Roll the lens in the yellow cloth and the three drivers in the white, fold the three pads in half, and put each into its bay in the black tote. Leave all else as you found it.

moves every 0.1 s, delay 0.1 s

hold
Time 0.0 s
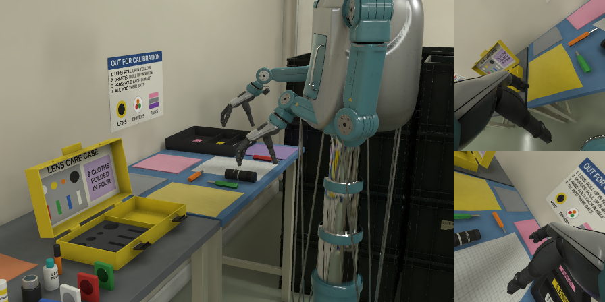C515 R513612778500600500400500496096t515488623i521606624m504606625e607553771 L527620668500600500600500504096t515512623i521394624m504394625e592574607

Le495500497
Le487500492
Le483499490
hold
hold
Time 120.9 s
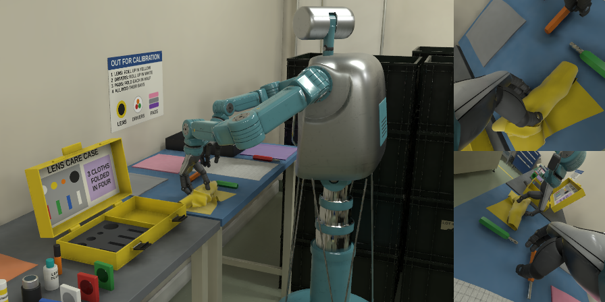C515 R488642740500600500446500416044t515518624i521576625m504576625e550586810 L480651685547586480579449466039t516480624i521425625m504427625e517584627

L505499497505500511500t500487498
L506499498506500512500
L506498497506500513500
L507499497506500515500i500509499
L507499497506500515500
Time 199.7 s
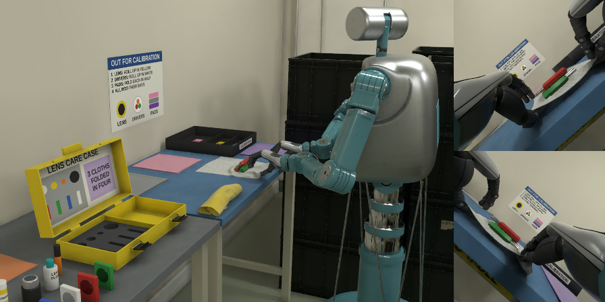C515 R550653786431571518432429518000t514542625i521550625m506550626e636610831 L531652749440571536561571464028t515474624i521432625m504431625e591628651

L499500499
hold
hold
L501500499t500498500i500502500m500502500
Lt500496499m500500501
L501501499t501488497i500508498m500503499
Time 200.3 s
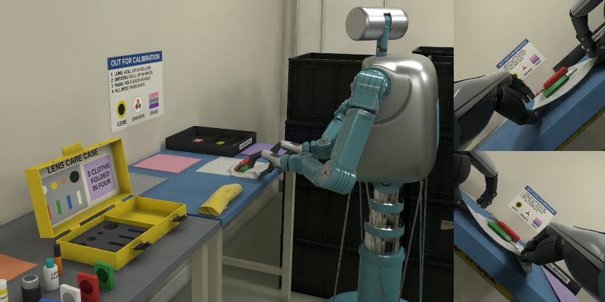C515 R550653786432571518432429518000t514542625i521550625m506550626e636610830 L531652748440571536561571464026t515474624i521433625m504432625e591628650

L501502499t500496500i500504500m500504500
L502502499i500503500m500505500
L502501499t500501502i500501501
L501501499t500499501i500503501m500504501
L501502499t500497500i500504500m500505500
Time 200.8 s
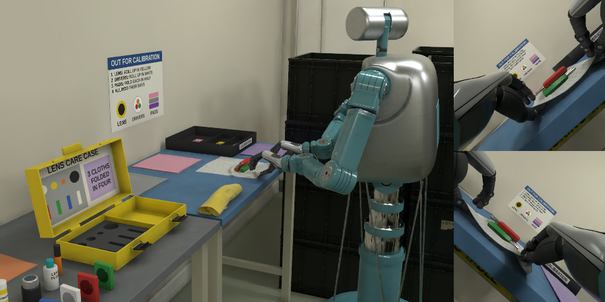C515 R550653786432571518432429518000t514542625i521550625m506550626e636610830 L531653748439571536561571464016t515468624i521438625m504437625e591628650

L501502499t500495500i500505500m500505500
L501501499t500495499i500504499m500502499
L501501499t501487496i500509497m500503498
L501501499t500497500i500504500m500505500
Lt499499501i500502501m500503501
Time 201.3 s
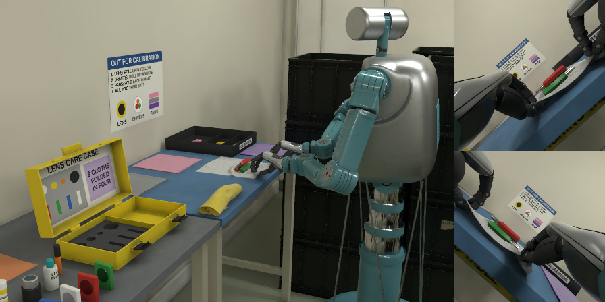C515 R550653786432571518432429518000t514542625i521550625m506550626e636610830 L532654747439571536561571464000t516459623i521446624m504443624e592628649

Li500502501m500503501
Lt500497501i500505500m500505500
Lt500496500i500505499
Lt500494500i500506499m500505500
Lt500493499m500505500
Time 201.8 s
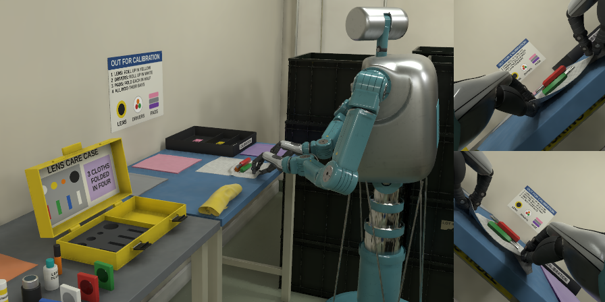C515 R550653786432571518432429518000t514542625i521550625m506550626e636610830 L532654747440571536561571464000t515460625i522448626m504449625e592628649

Lt501490496i499507497m500503498
L501501500t502478491i498515494m500507496
Lt504468485i497521490m501510494
L500500500t504468485i496521490
hold
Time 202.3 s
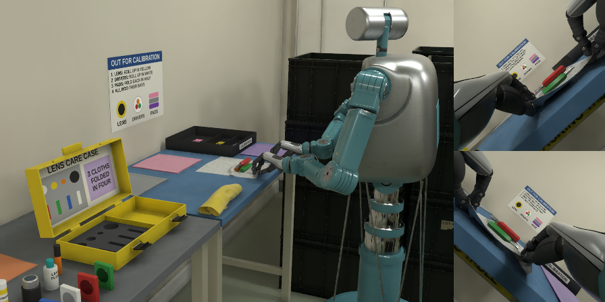C515 R550653786432571518432429518000t514542625i521550625m506550626e636610830 L532654747440571537561571464000t514458625i523450626m504450626e592628649

Lm500511494
hold
hold
hold
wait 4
R499498500500501499500 L500499500499500499500
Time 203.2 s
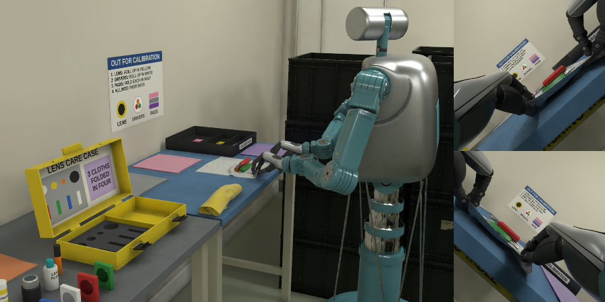C515 R550653786432571518432429518000t514542625i521550625m506550626e636610830 L532654747439571536561571464000t513457624i522450625m502450626e592628649

R498497500499501497500e495496501 L499497500499499498500
R496495501499502496500e494494502 L498494500498498497500
R495494502499502495500 L497493501498498496500
R495494502498502495500 L496493501497499495500
R495494502498501494500 L496493501497499495500
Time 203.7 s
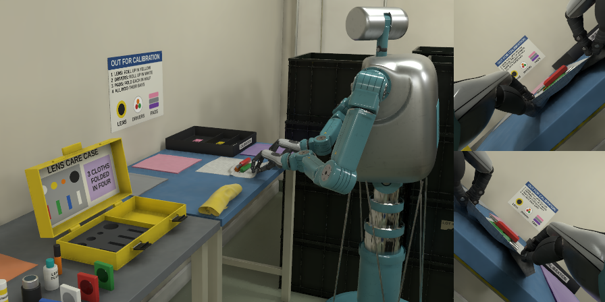C515 R549651786436574519429433521000t514542625i521550625m506550626e634608831 L531652747442574533564567463000t513457624i522450625m502450626e591628650

R494493502498501494500 L496492501497499494500
R493493502498501494500 L496492502497499494500
R493493502498500493500 L494493502496500494500
R493493502498500493500 L494493502496500494500
R493493503498500493500m499488493 L493493502496500493500
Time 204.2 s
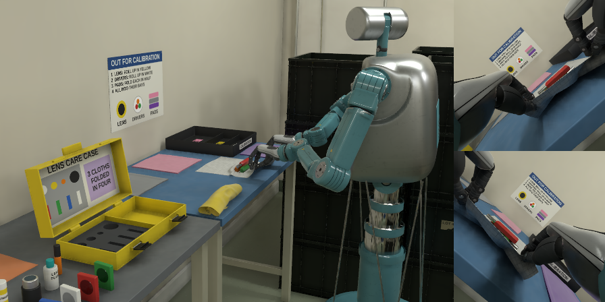C515 R546648787445582517422443524000t514542625i521549625m506551626e631605832 L529648748450582528572557460000t513457624i522450626m502450626e585626652

R492493503498500492500 L492492502496500493500
R491492503498500492500 L491492503496500493500
R491493503497500492500 L491493503496500492500
R492494504497500492500e490487503 L491495503496500492500
R491494504498500492500 L491495504496500493500
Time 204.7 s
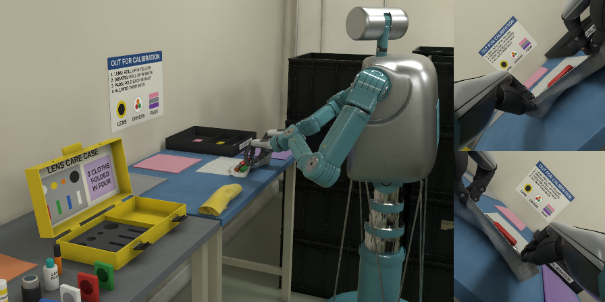C515 R542645788458590513414456527000t513542625i521548625m506551626e627600834 L525645749461590522578544456000t513457624i522450626m502450626e578623656

R491496504498500491500 L490496504496500492500
R490497504497500491500 L489496504495500492500
R489497504497500491500 L489497505495500492500e483489513
R488498505497500490500 L488498505495500491500
R489499506497500490500 L488498505496500491500
